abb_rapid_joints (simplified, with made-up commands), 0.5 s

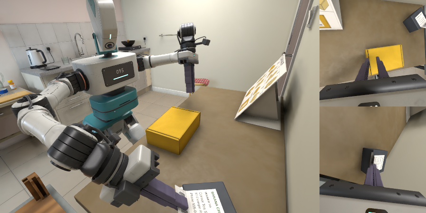R joints 93 42 -88 43 -61 60 -136, 733 -324 95, 54 46 -71, 54 46 71, 0. L joints 96 30 -64 88 -89 102 68, 522 101 183, 21 -23 -95, 11 -96 26, 27. Torso joints 218. Camera 849 -502 451, -59 67 -45, 78 63 -7
T_ROB_R: MoveAbsJ [92.9,41.6,-87.8,43.4,-61.1,60.2,-135.6], v10, fine, tool0;
T_ROB_R: g_MoveTo 0.1;
T_ROB_L: MoveAbsJ [96.0,29.8,-63.7,88.4,-88.9,101.6,67.9], v10, fine, tool0;
T_ROB_L: g_MoveTo 26.5;
Set_torso [218.0];

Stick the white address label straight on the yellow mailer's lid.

T_ROB_R: MoveAbsJ [95.0,41.5,-87.6,43.1,-61.5,62.2,-134.6], v50, fine, tool0;
T_ROB_R: g_MoveTo 0.0;
